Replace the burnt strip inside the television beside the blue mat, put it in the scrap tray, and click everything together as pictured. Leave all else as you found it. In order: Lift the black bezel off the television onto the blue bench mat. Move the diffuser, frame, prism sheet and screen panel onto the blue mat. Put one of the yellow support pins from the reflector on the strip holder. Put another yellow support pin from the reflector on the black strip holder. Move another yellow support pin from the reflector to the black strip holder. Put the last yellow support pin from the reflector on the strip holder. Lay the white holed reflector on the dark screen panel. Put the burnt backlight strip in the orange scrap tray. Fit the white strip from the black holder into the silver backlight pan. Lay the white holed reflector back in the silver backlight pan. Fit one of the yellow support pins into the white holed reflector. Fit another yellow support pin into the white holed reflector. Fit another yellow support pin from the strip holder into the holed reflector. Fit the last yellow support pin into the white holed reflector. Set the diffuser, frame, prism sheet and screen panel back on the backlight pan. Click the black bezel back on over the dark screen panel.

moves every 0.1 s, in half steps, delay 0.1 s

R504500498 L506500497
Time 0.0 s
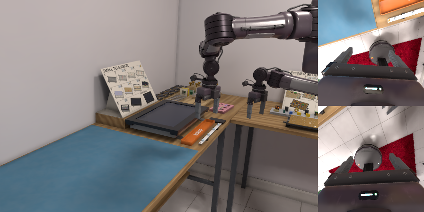C517 R631623621499600499574501567110e716580576 L559607569500600501575499566110e558510494

R506504501 B502500501
B506501503
B511502507
B517504510
B522505513
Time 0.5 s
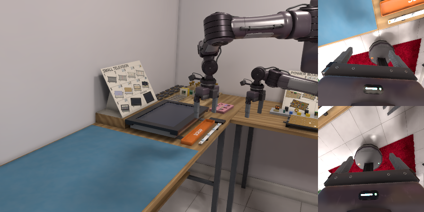C517 R628623622500600499573501568110e713580578 L556607569500600501574499567110e556510495

L500502498 B527506516
B532507519
B536507521
B539508523
B542509524
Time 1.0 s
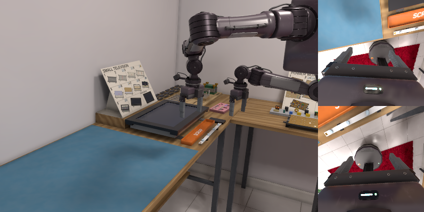C517 R606623628500600499569501573110e697580589 L539607570500600501569499572110e546510496

B545510526
B547510527
B548511528
B547511528
B546511528
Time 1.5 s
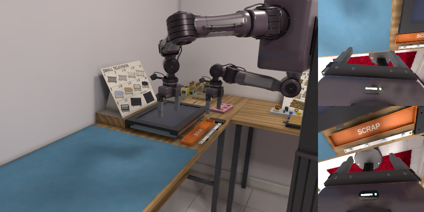C517 R575623633500600499561501579110e669580604 L514608569500600501561499579110e528510496

B546510528
B544509526
B542508524
B540508522
L481510490 B537508521
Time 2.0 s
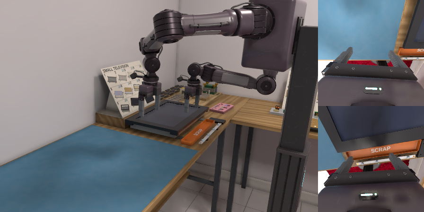C517 R547623638499600498553502585110e637580616 L493607568499600500554500584110e510511500

L493502487 B533508520
B528507517
B522505513
B516503510
B512502507
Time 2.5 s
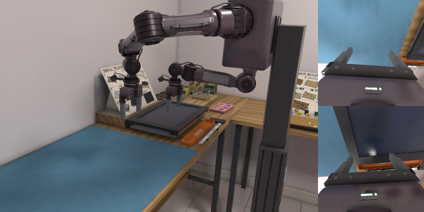C517 R525623636500600499547501588110e616580623 L475608562500600501548499588110e498511497

B507501504
hold
hold
hold
hold
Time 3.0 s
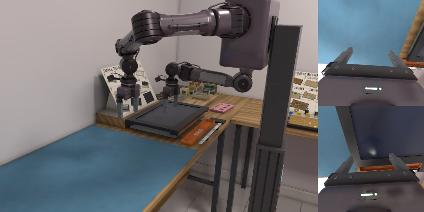C517 R522623636500600499546501589110e611580624 L473608562500600501547499588110e496511497

hold
hold
hold
hold
hold
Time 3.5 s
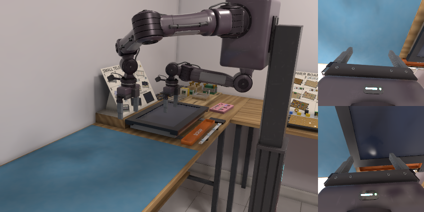C517 R522624636500600499546501589110e611580624 L472608562500600501547499588110e495511497

hold
R502504502 L502502502
R502516502e494516501 L502516502e498518504
R502528502e494532501 L502528500e498532504
R502530500e494536501 L504530500e498534502
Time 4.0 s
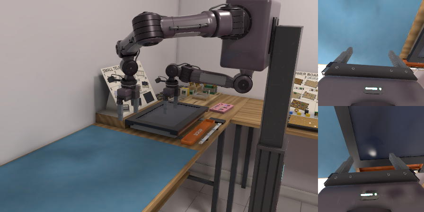C517 R522626636500600499546501589110e611581624 L473611562500600501547499588110e495513497

R502518500e494522501 L502518502e498522504
hold
hold
hold
hold
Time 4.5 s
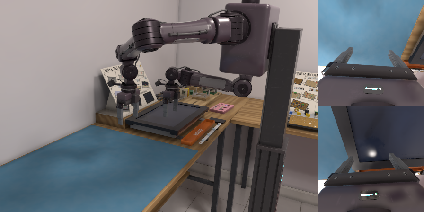C517 R522630636500600499546501589110e611586624 L473614562500600501547499588110e495517497

hold
R500500502
R494496503502498504500 L504498500
R481492506507496507500
R463486512511492513500
R443480516516488518500
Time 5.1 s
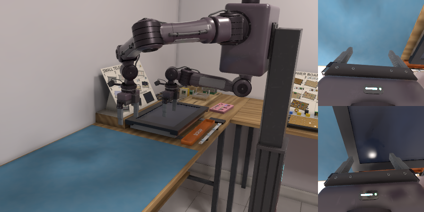C517 R520629637498600502545500589110e611586626 L473614562500600501547499588110e495517497

R431476518521484524500
R419470517523482528500
R413464515524478532500
R411462514524474534500e461478571
R415464509524470534500e461468583
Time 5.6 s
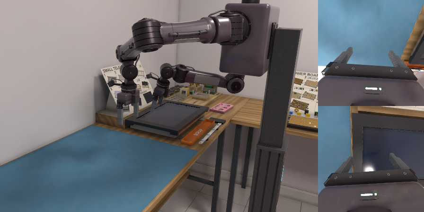C517 R499622641474595518531490594110e603583639 L473614562500600501547499588110e496517497

R421468511521466530500e461458585
R433478513517464526500e463450585
R450490522512466519500e467442586
R472502535509468511500e471432586
R492514555506470501500e479424585
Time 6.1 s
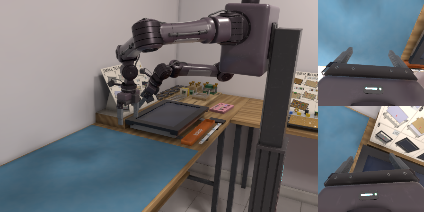C517 R479616645445580522506477597110e594571662 L473614562500600501547499588110e496517497

R517524579503476492500e487418580
R542526604500486484500e494412575
R564524626495496476500e503410568
R584516640493506471500e510412559
R603506648491516469500e516414551
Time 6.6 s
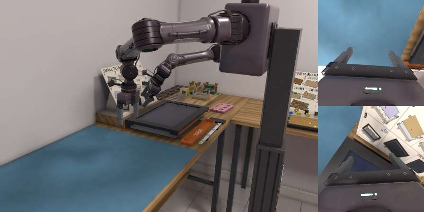C517 R484622668449585515487475596110e592549684 L473614562500600501547499588110e496517497

R617496648489524469500e523418544
R626484639487532469500e528424535
R628474625485538471500e525436525
R626468605483540474500e530442519
R620468586483540478500e528452513
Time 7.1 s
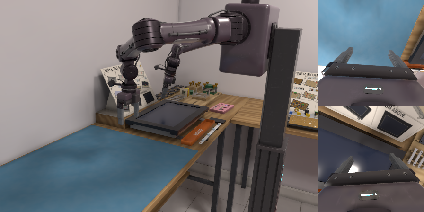C517 R515620707478597513506488599110e601527696 L473614562500600501547499588110e496517497

R610468569486538481500e527460509
R596470550486536483500e521470506
R578472534489530487500e515478504
R559478522491524491500e508484503
R542484514493516495500e506490501
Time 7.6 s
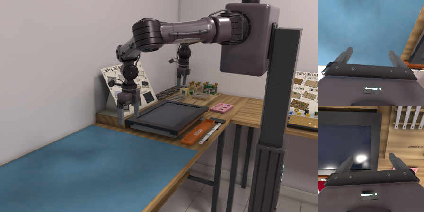C517 R543612725497600503539499592110e611517699 L473614562500600501547499588110e496517497

R523492506498508496500e496496500
R508494501500504498500
hold
hold
hold
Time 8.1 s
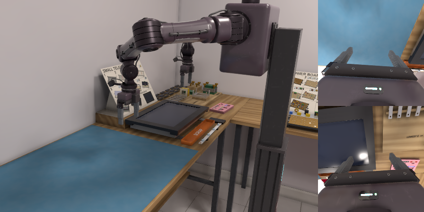C517 R549610727500600500546500589110e613515699 L473614562500600501547499588110e496517497

hold
hold
R504498496
R503498494
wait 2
R502498498500500500460 L502500502500500500460
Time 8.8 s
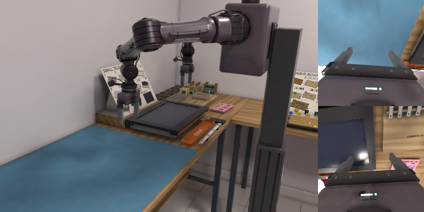C517 R549610727500600500546500589110e613515699 L473614562500600501547499588110e496517497

R502500498500500500460 L511500525500500500460
R502502498500500500460 L524500554500500500460
R502504498500500500460 L533498577
R502506498500500500463 L536500587
R502506498 L538500590500500500460
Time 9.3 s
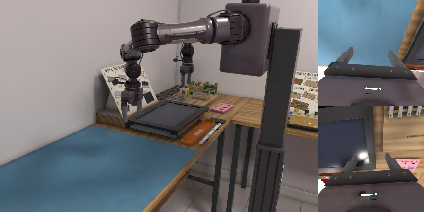C517 R549610727500600500546500589078e613515699 L477614573500600501547499589097e493519505

R504504498 L538498592500500500473e490508590
R504502496 L538498590e494502595
R502504496 L538500588
R502504496 L536500589
R502504496 L536500589
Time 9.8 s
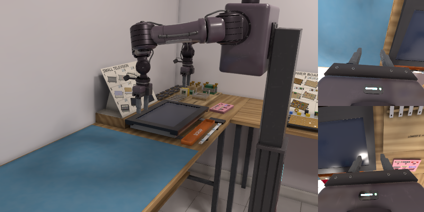C517 R549612727500600500546500589056e613516699 L487614599500600500547500589056e491521529

R502504496 L538500588
R502504496 L538498586
R502504496500498502500 L530498571
R502502496 L522498552500498500500e525498562
R502498496500500500500 L513498529
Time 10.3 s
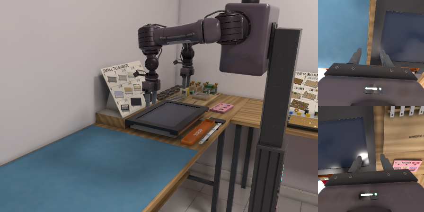C517 R549614727500600500546500589056e613516699 L496615623500600500547500589056e496524552

L507498513
hold
R502498496
hold
hold
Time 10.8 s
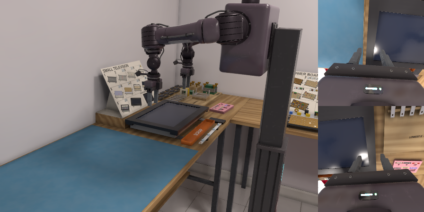C517 R549614726500600500546500589056e613517699 L498615627500600500546500589056e498523557

R502498498
hold
L502498496
L503498494
hold
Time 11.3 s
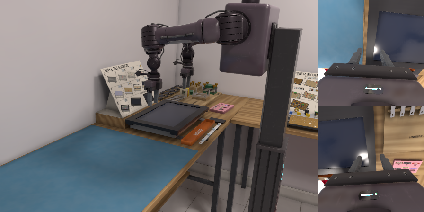C517 R549615727500600500546500589056e613517699 L498615627500600500546500589056e498523557

hold
hold
R502502496 L502502496
R502514496e490516499 L502514496e503516506
R502530498e490532499 L500530496e503532506
R502542498e490544499 L500544498e503544506
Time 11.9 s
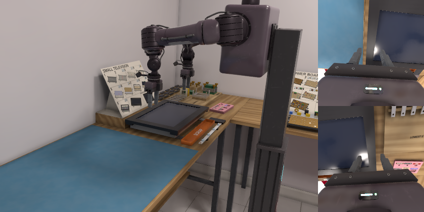C517 R549617726500600500546500589056e612518699 L498617627500600500546500589056e498525557

R500550498e490550499 L500552498e505550508
R500550498e490550499 L502550496e505550506
R502544496e492548499 L502544496e503546506
R502538496e492546499 L502540496e503544506
R502534496e494544499 L502536496e503542506
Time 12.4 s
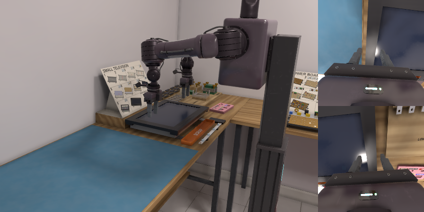C517 R549631726500600500546500589056e612530699 L498631627500600500546500589056e498537557

R502526498e494538501 L502526498e500536504
hold
hold
L502498496
hold
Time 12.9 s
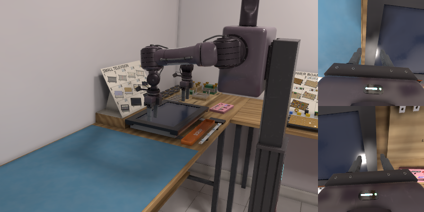C517 R549635727500600500546500589056e612537699 L498635627500600500546500589056e498544556

R502500496
R502504496 L500504498
R502520496 L500522500500502500500
R504536496502502500500 L498538500
R504532498 L498532500
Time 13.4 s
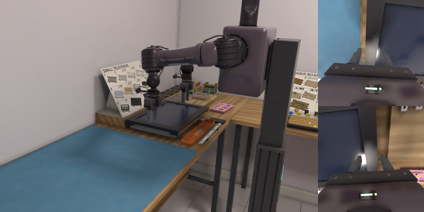C517 R550639726500600500546500589056e612538699 L498639627500600500546500589056e499545557

R502518498 L500518500
R500506496
R502500496 L502500496
hold
hold
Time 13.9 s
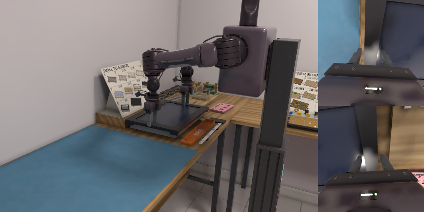C517 R550643726500600500547500588056e611540699 L498642628500600500547500589056e500548558

R502498498500500500460 L502498498500500500460
R502498498500500500460 L502498498500500500460
R502498498500500500460 L502500498502500502460
R502498496500500500460 L502500496502500502460
R502498496500500500490 L502498496500500500460
R502498496500500500490
R502498496500500500490
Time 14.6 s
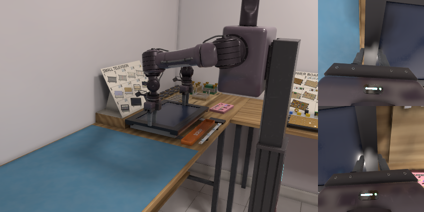C517 R550643726500600500547500589040e611540699 L497642628499600500547500589040e499548558

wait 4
R502486496 L502486496
R499472492 L501472492
R493460475 L495462476
R487460453 L487464453
R476474426 L476476426
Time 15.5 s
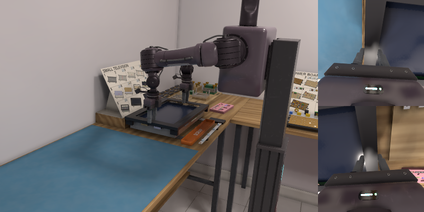C517 R549637723500600500546500589040e613538699 L497637625499600500546500589040e498546555

R470490407 L470492409e474486424
R467496401 L469500401
R467498401 L469498401
R469498401e463502496 L469498401
R469498401 L471500401
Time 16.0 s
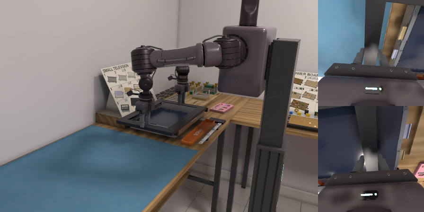C517 R540635699501600501547499588040e610539699 L488635600499600501547500588040e491543532

R467496401 L469500401
R467498399 L469500399
R467496399 L469500399e512486422
R467496401 L469500401
R467498401e439508478 L469498401
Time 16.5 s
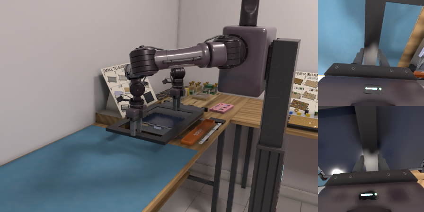C517 R531635672501600501547498588040e597541696 L479635573500600501547499588040e492540507

R469498401 L469500401
R469496403 L469500403
R469498401e430494463 L469500403
R467498403496498504500e429490457 L469498403
R467496403e432502451 L469498403
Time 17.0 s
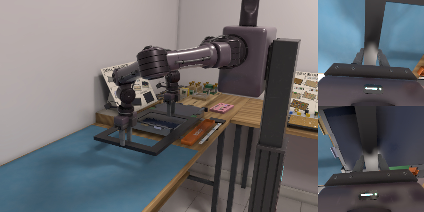C517 R522635645501600501547498588040e579542688 L470635546500600501547499588040e501538486

R469498403 L471500403
R469498403 L472500405
R469498403494498503500 L469498403
R469498403 L470498405
R469498403e448506427 L470498405
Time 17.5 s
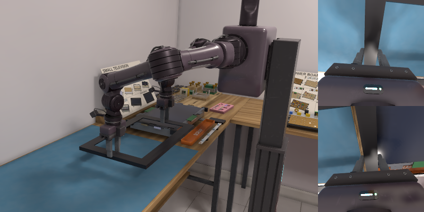C517 R513635618500600501546499589040e561545672 L461635519500600501547499588041e510536473

R469496403 L470498405
R470496405 L470498405
R472500407 L472502407
R475516422 L477518422
R482536444 L484538443
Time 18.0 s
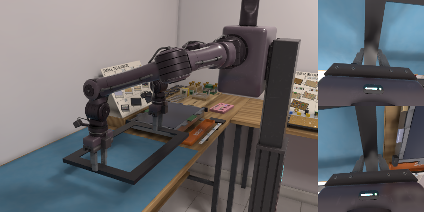C517 R504636592501600501546499589040e548546649 L452636493500600501547499588041e516536468

R491562469 L491562471e473514525
R499578490 L497576492e467516534
R502564500 L500562502e473520529
R504540502 L502540502
R504522500 L504524500
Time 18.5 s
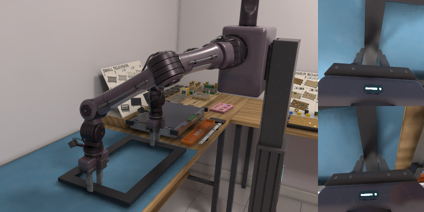C517 R502653586500600500546500589040e547555638 L450653487500600501547499588040e511539473

R504514498 L504514500
L502506500
R502500500
hold
hold
L502498500500500500500
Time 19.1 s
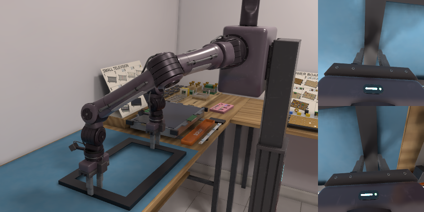C517 R502655586500600500546501589040e548557637 L450655487500600500547500588040e510541474

hold
hold
hold
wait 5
R502500502502500500516 L502498502500500500516
hold
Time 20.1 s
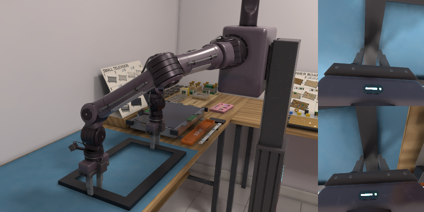C517 R502655586500600500546501589040e548557637 L450655487500600500547500588040e510541474

hold
hold
hold
L504496500
R504480500 L504480500
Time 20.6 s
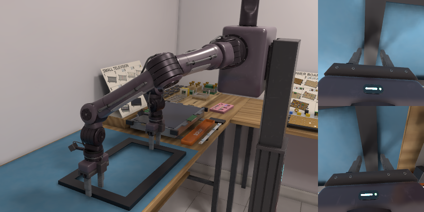C517 R502656586500600500546500589056e548557637 L450655487500600500547500588056e510541474

R504450500 L504454500
R505430508500498500500 L507434507500502500500
R508426521500494500500 L512426519500506500500
R515440543500488500500 L518438538500512500500
R521464568500480500500 L527462559500520500500
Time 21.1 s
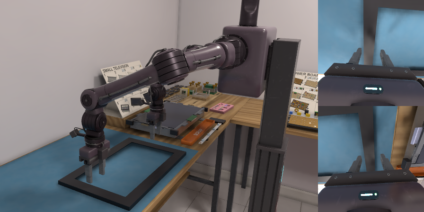C517 R503641589499600500543500590056e547551642 L451641490500600500549500587056e514537470

R525484586500474498500e522478570 L534482577500526500500
R527494596500472498500e530478575 L538492586500528500500
R529498599500470500500e536482575 L538498588500530500500
R531498599500470500500e542484572 L540498588500530500500
R531498599500470500500e546482567 L540498588500530500500
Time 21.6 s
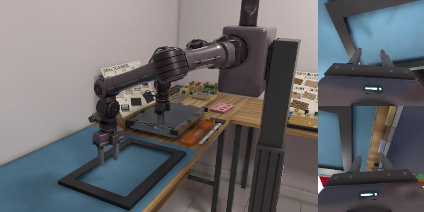C517 R509638613500600500519500598056e555545663 L460638512499600500570500571056e514536470

R531498599500470500500e549482563 L540498588500530500500
R529498599500470500500e550482557 L540498588500530500500
R531500599500470498500e550478551 L540498588500530500500
R529498599500470500500 L540498588500530500500e461502550
R529496599500470500500 L538496588500530500500
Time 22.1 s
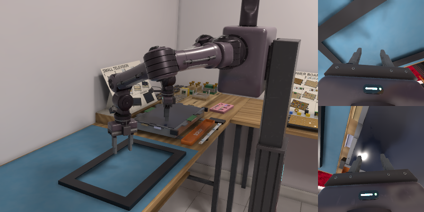C517 R517638641500600500490500599056e569540681 L470638536500600500587500549056e507537477

R529498601500470500500 L538496590500530500500
R531500601500470500500 L542498590500532500500
R531498599500470500500 L540496588502532500500
R531498599502470500500 L540498586500530500500e468502572
R529498599502470500500 L538498588500530500500
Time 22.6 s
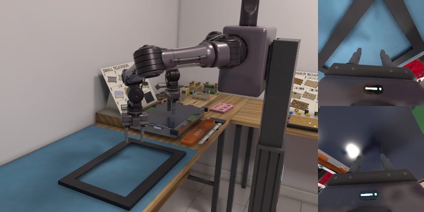C517 R525637668500600500462500592056e585535692 L480638560500600500598500521056e497538493

R529498599500470500500 L538496588500530500500
R529498599500470500500e531486511 L538498588500530500500
R529498597500470500500e523484508 L540498588500530500500
R529498597500470500500 L538498586502530500500
R529498597500470500500 L538498586502530500500
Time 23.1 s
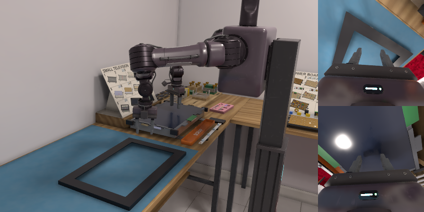C517 R532637696500600499437501578056e596531696 L491637585500600500600500492056e491539515

R529496597502470502500 L538498586500530500500e502502594
R529496597502470502500 L540498586500530500500e506498596
R529496597502470500500 L540498586500530500500e514502595
R528498593500470500500e486516498 L537498584500530500500e520506590
R521498580500474500500e481522496 L530500571502526502500e522500574
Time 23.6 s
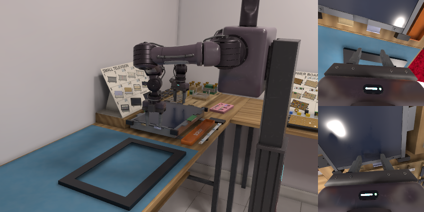C517 R539637724500600500418500557056e600531697 L501637610500600500593500464056e492540540

R520510552502482500500e481526496 L521510546502518502500
R509510527502490500500e479520494 L511510525502510500500
R507510507502496500500e485514496 L505512506
R502504498e490512499 L502508498
R500498496 L500500498
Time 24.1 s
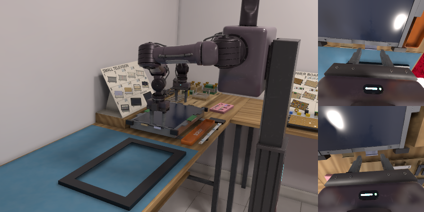C517 R543640735500600500412500547056e598535697 L505640620500600500588500453056e496541552

hold
hold
hold
R502514496 L502516496
R502530496 L502532496
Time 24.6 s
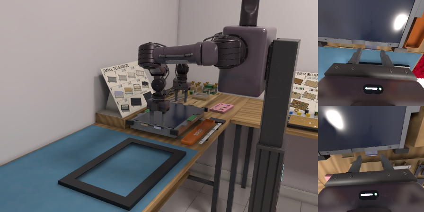C517 R542640735500600500412500547056e598535697 L505640620500600501588500453056e496541552

R500534496 L502534498
R500528498 L502528498
R502518498 L500518498
R502506496 L502508496
R502500496500500500500 L502502496
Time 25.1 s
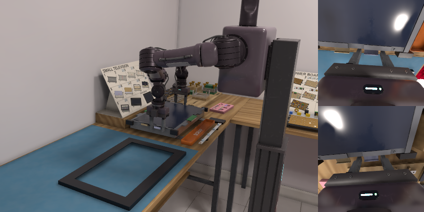C517 R542648735500600500412500547056e595540695 L505648620500600500588500453056e497546553

hold
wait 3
R502496496500500500460 L502498498500500500460
R502496496500500500460 L502498498500500500460
R502498496500500500460 L502498498500500500460
hold
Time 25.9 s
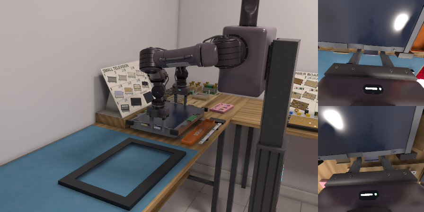C517 R542648734500600500412500547056e595540695 L505648620500600500588500453056e497546553

L500498498500500500460
R502496498500500500460 L500498498500500500490
R504496496500500500490 L500498498500498500490
R504496496500500500490 L502498496500498500490
R504496496500500500490
